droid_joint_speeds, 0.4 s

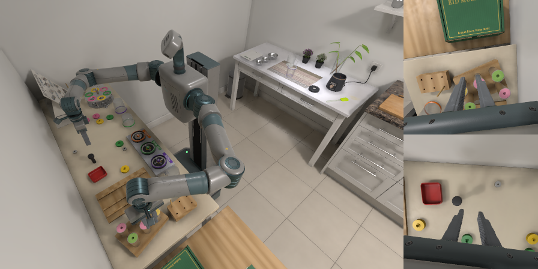R joints 90 31 -80 98 -93 98 -108, 635 -138 140, 6 0 -100, -9 -100 0, 37. L joints 97 68 -85 91 -87 101 -67, 581 523 176, 0 -1 -100, 100 0 0, 27. Torso joints 678. Base. Camera 632 909 1048, -44 -53 -72, -78 63 0

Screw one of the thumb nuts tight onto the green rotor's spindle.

[-0.17, 0.13, -0.05, -0.48, -0.18, -0.29, -0.96, 0.71, 0.00, 0.00, 0.00, 0.00, 0.00, 0.00, 0.00, 0.79, 0.000, 0.000, 0.000, 0.000]
